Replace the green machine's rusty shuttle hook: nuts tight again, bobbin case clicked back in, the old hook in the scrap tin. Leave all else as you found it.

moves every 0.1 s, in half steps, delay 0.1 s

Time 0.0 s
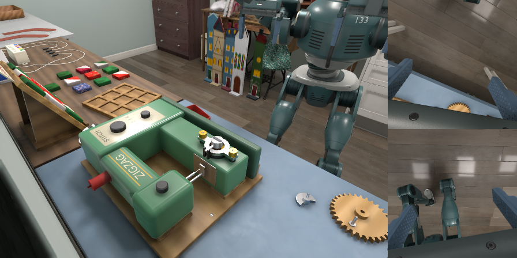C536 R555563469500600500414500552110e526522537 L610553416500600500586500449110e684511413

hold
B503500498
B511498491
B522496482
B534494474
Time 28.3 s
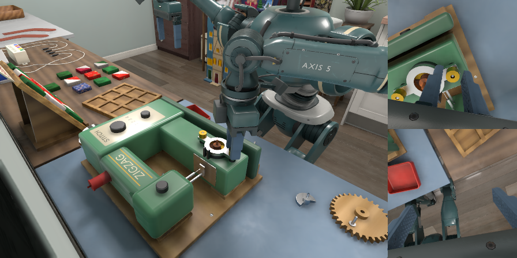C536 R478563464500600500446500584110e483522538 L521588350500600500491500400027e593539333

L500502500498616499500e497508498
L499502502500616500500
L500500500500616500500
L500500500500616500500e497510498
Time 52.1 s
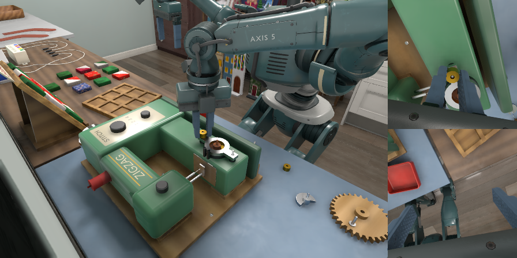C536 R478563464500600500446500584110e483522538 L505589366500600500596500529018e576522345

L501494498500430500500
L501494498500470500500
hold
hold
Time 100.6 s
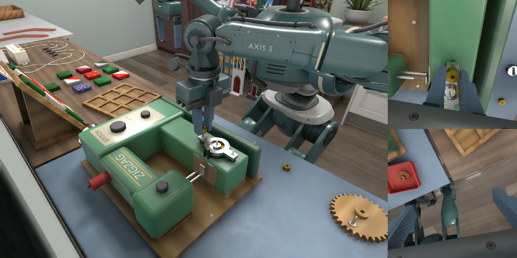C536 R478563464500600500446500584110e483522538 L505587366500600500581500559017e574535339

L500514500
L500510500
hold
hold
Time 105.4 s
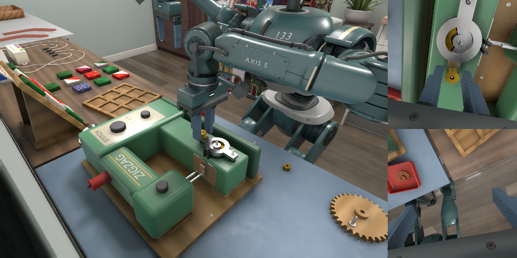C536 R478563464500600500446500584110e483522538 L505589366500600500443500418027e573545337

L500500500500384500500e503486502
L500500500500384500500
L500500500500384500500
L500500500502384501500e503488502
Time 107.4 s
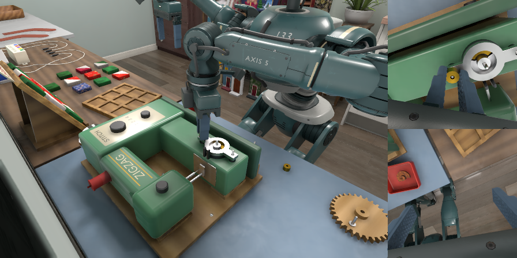C536 R478563464500600500446500584110e483522538 L505589366500600500501500400017e573543337

L500500500500614500500e499512497
L500500500500616500500
L500500500500616500500e498506499
L500500500500616500500
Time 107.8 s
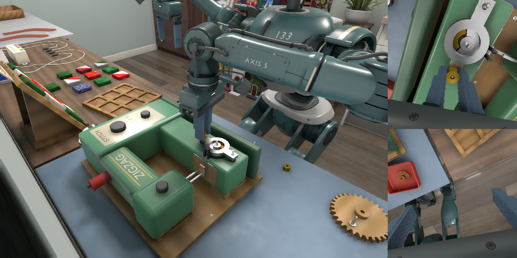C536 R478563464500600500446500584110e483522538 L505589366500600500427500432017e572546336

L500500500500614500500
L500500500500616500500
L500500500500616500500e497504501
L500500500500616500500
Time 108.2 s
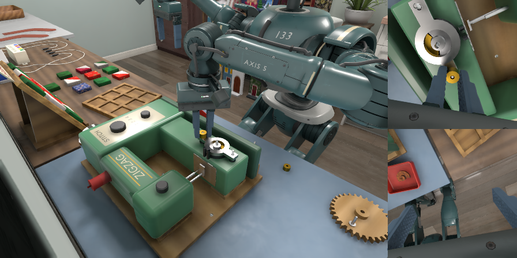C536 R478563464500600500446500584110e483522538 L505589366500600500400500508017e572548336

L500500500500616500500
L500500500500616500500
L500500500500616500500e497502501
L500500500500616500500
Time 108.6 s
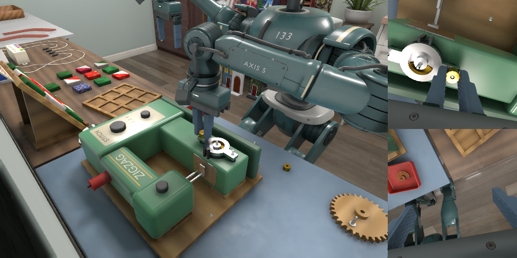C536 R478563464500600500446500584110e483522538 L505589366500600500431500572017e572549336

L500500500500616500500
L500500500500608500500
L500500500500570500500
hold
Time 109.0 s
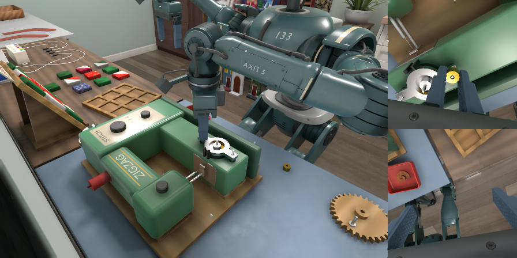C536 R478563464500600500446500584110e483522538 L505589366500600500505500600017e571551336

hold
L500500500500500500500
hold
L500500500500492500510
L500500500500454500500e502488501
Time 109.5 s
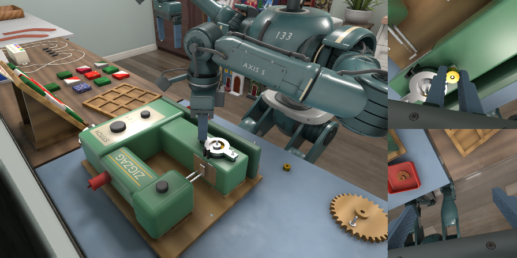C536 R478563464500600500446500584110e483522538 L505589366500600500505500600021e571551336

L500500500500412500500
L500500500500390500500
L500500500500384500500
L500500500500384500500e502490501
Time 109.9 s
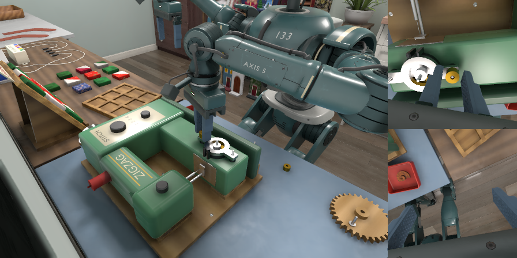C536 R478563464500600500446500584110e483522538 L505589366500600500438500579027e571550336

L500500500500384500500
L500500500500384500500
L500500500500384500500e502490501
L500500500500386500500
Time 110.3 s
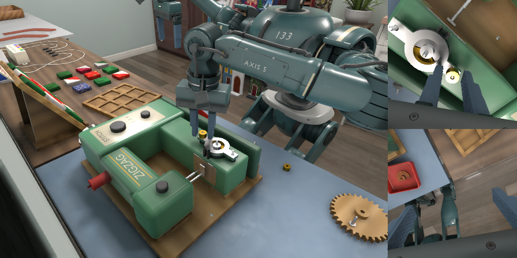C536 R478563464500600500446500584110e483522538 L505589366500600500400500507027e572548336

L500500500500384500500
L500500500500384500500e501486503
L500500500500384500500
L500500500500384500500
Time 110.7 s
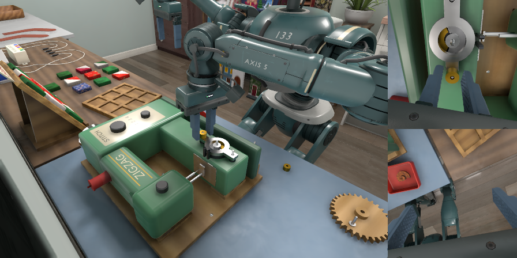C536 R478563464500600500446500584110e483522538 L505589366500600500427500431027e572545336

L500500500500384500500
L500500500500384500500e503486502
L500500500500384500500
L500500500500384500500
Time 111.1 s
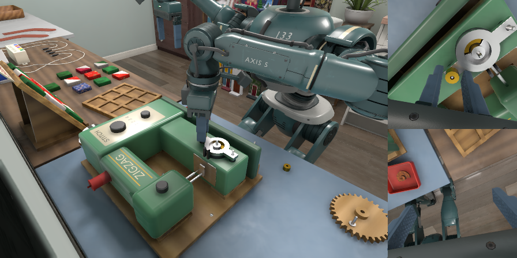C536 R478563464500600500446500584110e483522538 L505589366500600500502500400027e573543337

L500500500500384500500e503488502
L500500500500386500500
L500500500500386500500
L500500500500384500500e503488502
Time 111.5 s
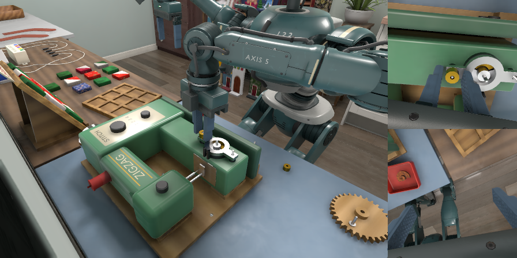C536 R478563464500600500446500584110e483522538 L505589366500600500575500434027e573541337

L500500500499384502500
L500498500499384502500
L500500500502400501473e503486504
L500500500502476501500
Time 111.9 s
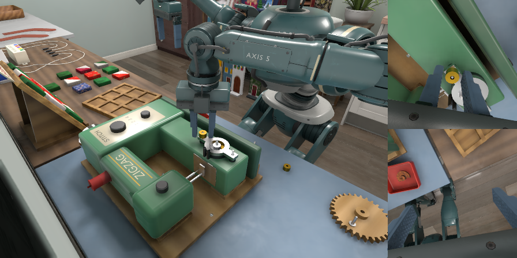C536 R478563464500600500446500584110e483522538 L505589366500600500600500508023e574538338

L500500500500562500500
L500500500500606500500
L500500500500616500500e499510497
L500500500500616500500
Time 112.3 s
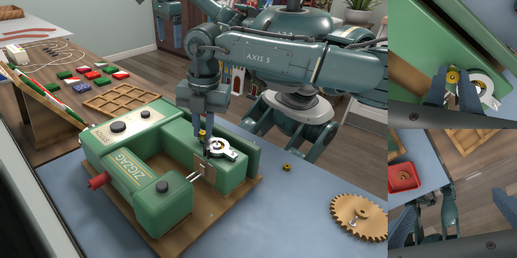C536 R478563464500600500446500584110e483522538 L505589366500600500587500451018e574540337

L500500500500616500500
L500500500500616500500
L500500500500614500500e498508499
L500500500500616500500
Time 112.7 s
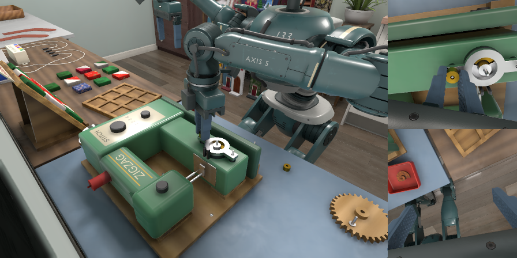C536 R478563464500600500446500584110e483522538 L505589366500600500522500402018e573543337

L500500500500616500500
L500500500500616500500
L500500500500616500500e498506499
L500500500500616500500
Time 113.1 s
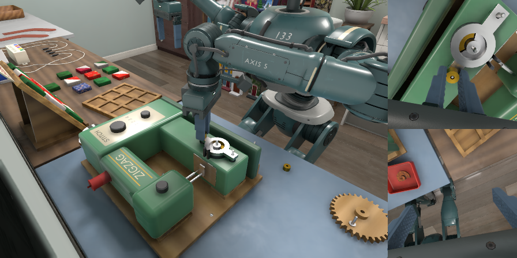C536 R478563464500600500446500584110e483522538 L505589366500600500443500418018e572545336

L500500500500614500500
L500500500500616500500
L500500500500616500500e498508499
L500500500500616500500
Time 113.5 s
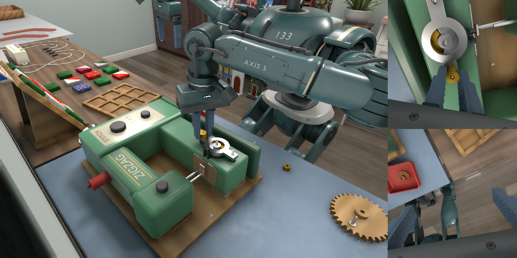C536 R478563464500600500446500584110e483522538 L505589366500600500401500487018e572548336

L500500500500616500500e501506498
L500500500500616500500
L500500500500616500500
L500500500500616500500e501508498
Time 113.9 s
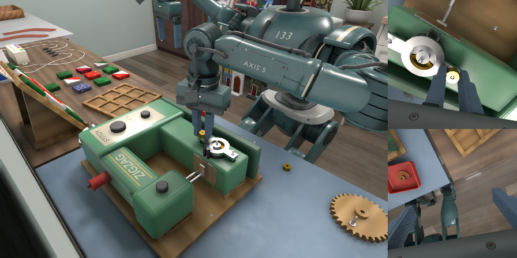C536 R478563464500600500446500584110e483522538 L505589366500600500424500565018e571550336

L500500500500616500500
L500500500500616500500
L500500500500608500500e497504501
L500500500500570500500
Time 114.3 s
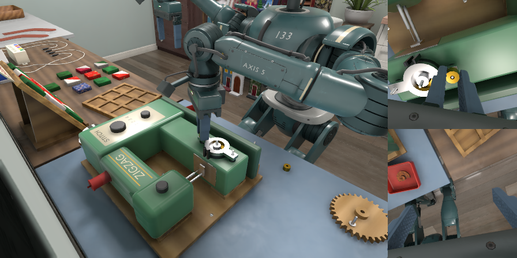C536 R478563464500600500446500584110e483522538 L505589366500600500494500600018e571551336

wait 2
L500500500500500500500
hold
L500500500500494500510
L500500500500458500500
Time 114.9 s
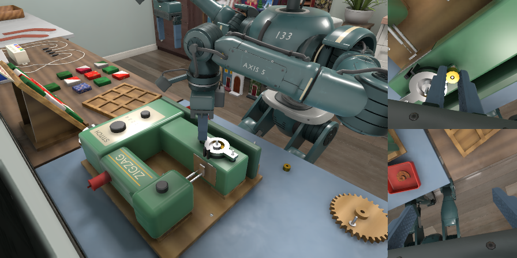C536 R478563464500600500446500584110e483522538 L505589366500600500507500600018e571551336

L500500500500418500500
L500500500500398500500e502490501
L500500500500394500500
L500500500500394500500
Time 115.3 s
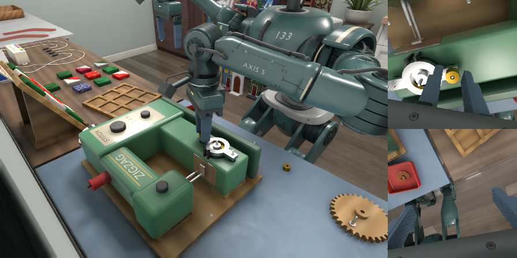C536 R478563464500600500446500584110e483522538 L505589366500600500451500587028e571550336

L498500499500394500500e502490501
L498500499500394500500
L500500500500394500500
L502500501500394500500
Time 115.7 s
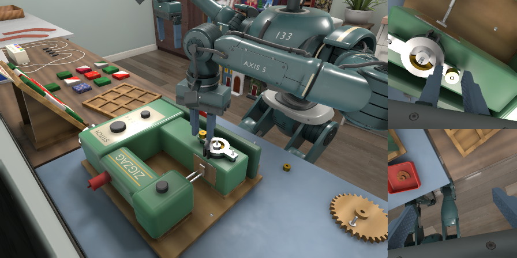C536 R478563464500600500446500584110e483522538 L505589366500600500405500530028e572548336

L500500500500394500500e504488500
L500500500500394500500
L500500500500392500500
L500500500500394500500
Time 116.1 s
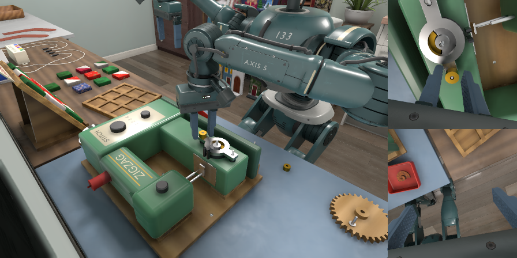C536 R478563464500600500446500584110e483522538 L505589366500600500407500464028e572547336

L500500500500402500500e501486503
L500500500500436500500
hold
hold
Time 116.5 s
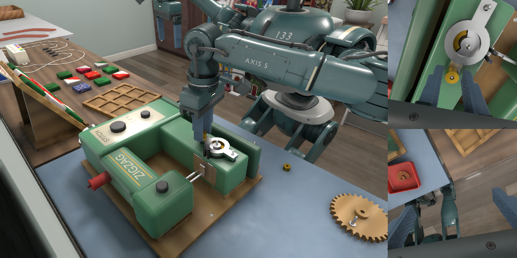C536 R478563464500600500446500584110e483522538 L505589366500600500449500414028e573545337

L500500500500500500472
hold
hold
hold
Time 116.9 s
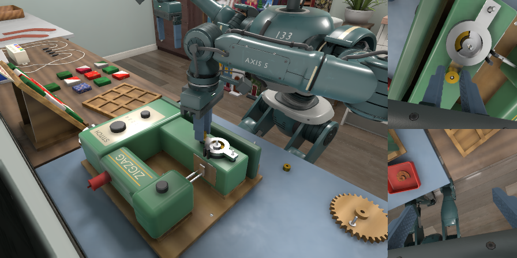C536 R478563464500600500446500584110e483522538 L505589366500600500449500414019e573545337

hold
hold
L500500500500546500500
L500500500500590500500
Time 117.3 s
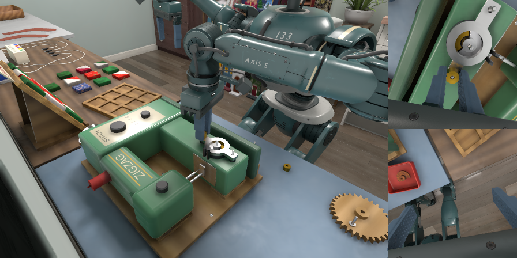C536 R478563464500600500446500584110e483522538 L505589366500600500440500420018e573545336

L500500500500610500500
L500500500500610500500e498508499
L500500500500612500500
L500500500500612500500
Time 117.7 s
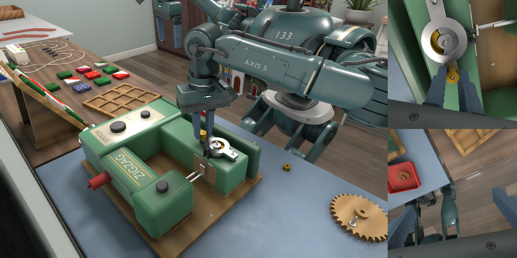C536 R478563464500600500446500584110e483522538 L505589366500600500403500477018e572547336

L500500500500612500500e497504501
L500500500500612500500
L500500500500612500500
L500500500500612500500
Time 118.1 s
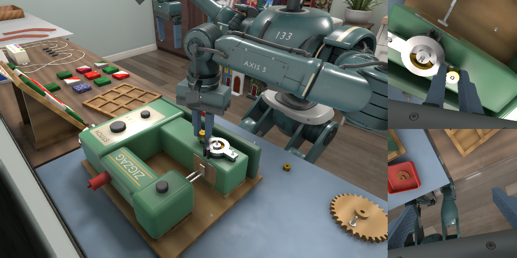C536 R478563464500600500446500584110e483522538 L505589366500600500421500562018e572549336

L500500500500614500500e497502501
L500500500500608500500
L500500500500570500500
hold
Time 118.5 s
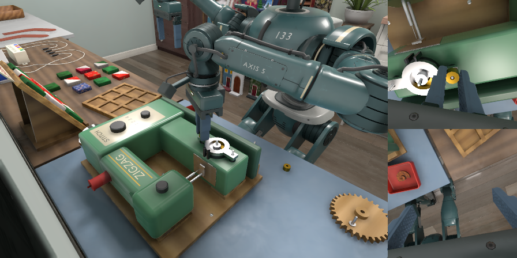C536 R478563464500600500446500584110e483522538 L505589366500600500477500597018e571550336

hold
hold
L500500500500504500500
L500500500500504500513
hold
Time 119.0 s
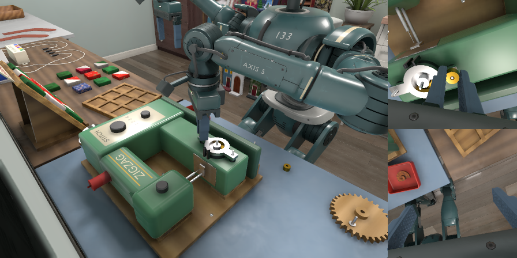C536 R478563464500600500446500584110e483522538 L505589366500600500479500598018e571550336

hold
hold
L500496500
L502480501500494500500
L507462499500484500500
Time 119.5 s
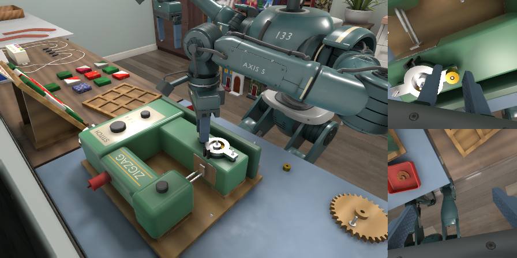C536 R478563464500600500446500584110e483522538 L505589366500600500480500598031e571550336

L534452501500452500500
L564454499500420500500e558458486
L591470500500406500500e584460480
L606488499500406500500e597480478
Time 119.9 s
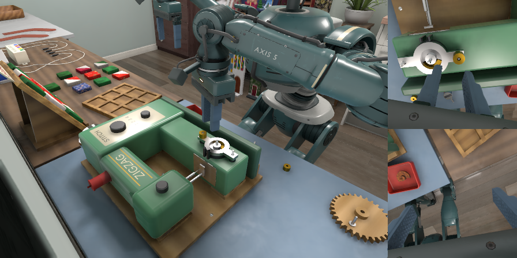C536 R478563464500600500446500584110e483522538 L514580366500600500443500582031e582543334

L612500500500410500500e598500481
L614500501501410498500e602504486
L614502501501408498500
L612510500501406498500
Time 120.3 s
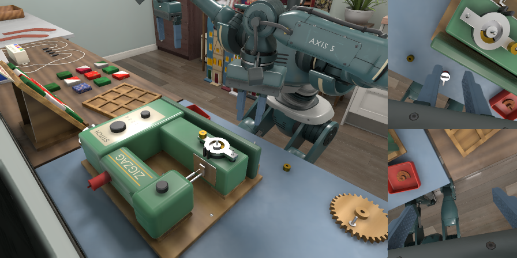C536 R478563464500600500446500584110e483522538 L534579367499600500408499538031e597543331

L598532500501400498500
L580554501501394498500
L559578501501392498500
L541592500500394500500
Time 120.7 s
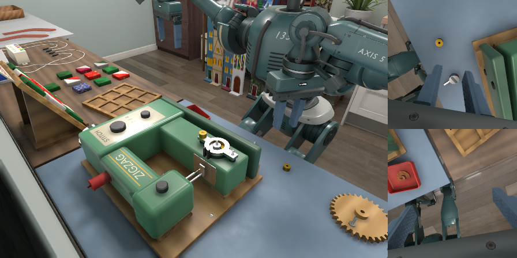C536 R478563464500600500446500584110e483522538 L556587367500600500409500459031e621551332

L527600501500400500500
L515596502500410500500
L507576499500434500500
L503552499500456500500
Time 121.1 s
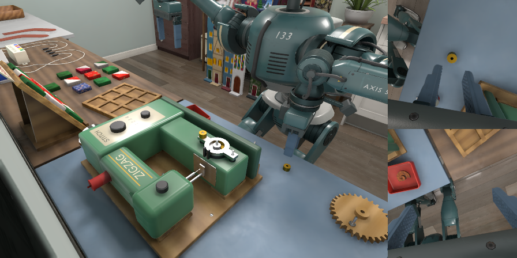C536 R478563464500600500446500584110e483522538 L561607367500600500455500411031e627558334

L500526500500478500500
L498508499500492500500
hold
hold
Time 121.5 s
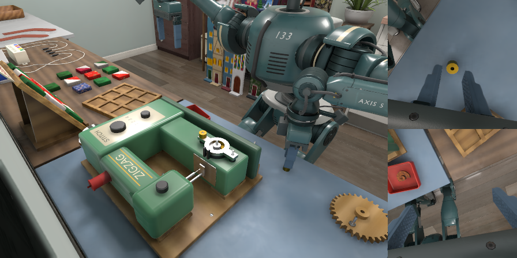C536 R478563464500600500446500584110e483522538 L561612367500600500469500405031e628559334

hold
hold
hold
L502498501
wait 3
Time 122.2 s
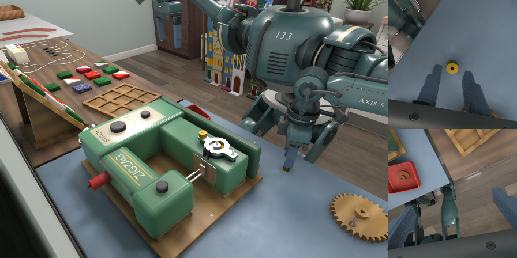C536 R478563464500600500446500584110e483522538 L561612367500600500469500405031e628559334

L498516499
L498530499
L500532500
L500522500
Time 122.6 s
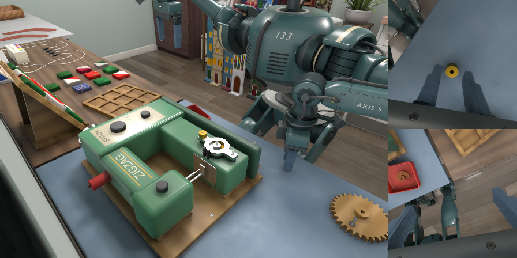C536 R478563464500600500446500584110e483522538 L561616367500600500469500405031e627560333

L500514500
L500508500
hold
hold
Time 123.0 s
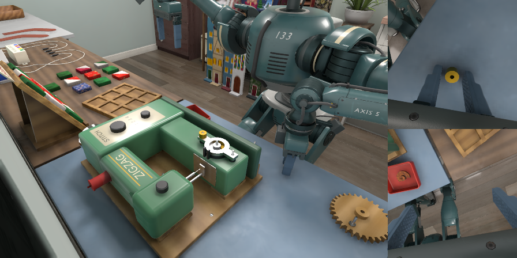C536 R478563464500600500446500584110e483522538 L561618367500600500469500405031e627560333

L500500500500500500470
hold
hold
hold
hold
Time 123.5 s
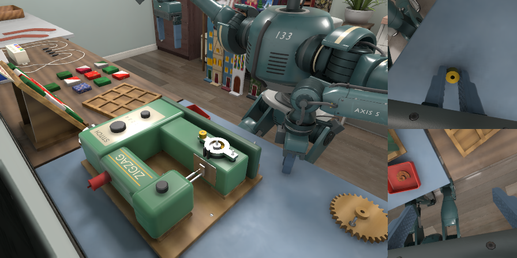C536 R478563464500600500446500584110e483522538 L561618367500600500469500405018e627560333

hold
hold
L500482500500492500500
L500462500500480500500
L500438500500452500500
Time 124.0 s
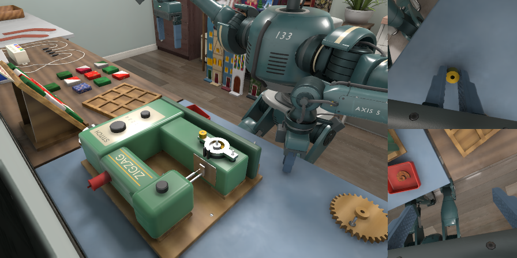C536 R478563464500600500446500584110e483522538 L561616367500600500472500404018e628560333

L498422499500426500500
L492412498500410500500e488468498
L487410495500402500500e480466496
L482414492500398500500e473468494
